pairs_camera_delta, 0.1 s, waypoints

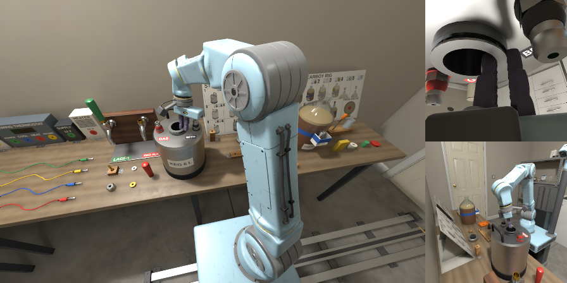R -116 -60 579, -12 83 55, 90 32 -29, 10. Camera 633, 0 -68 -73

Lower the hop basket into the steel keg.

position x=+0 y=-1 z=-1 rotation rx=+0.0 ry=+0.3 rz=-0.3 grip=+10
